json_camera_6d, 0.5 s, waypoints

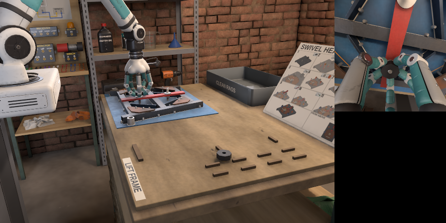R -124 -83 1231, 4 94 33, -43 31 -85, 32, tips 0 -25 145, 24 -8 146, 14 19 145, -13 19 146, -23 -7 146. Base. Camera 394, -4 -94 -33
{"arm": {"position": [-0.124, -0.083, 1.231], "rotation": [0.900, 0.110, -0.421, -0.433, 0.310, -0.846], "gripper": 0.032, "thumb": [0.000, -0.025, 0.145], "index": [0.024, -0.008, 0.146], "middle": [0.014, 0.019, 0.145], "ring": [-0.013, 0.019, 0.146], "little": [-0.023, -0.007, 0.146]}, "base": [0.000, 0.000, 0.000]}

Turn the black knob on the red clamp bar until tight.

{"arm": {"position": [-0.125, -0.085, 1.231], "rotation": [0.831, 0.152, -0.536, -0.556, 0.291, -0.779], "gripper": 0.017, "thumb": [0.000, 0.003, 0.128], "index": [-0.013, 0.002, 0.119], "middle": [-0.008, -0.011, 0.118], "ring": [0.005, -0.014, 0.118], "little": [0.014, 0.004, 0.117]}, "base": [0.000, 0.000, 0.000]}
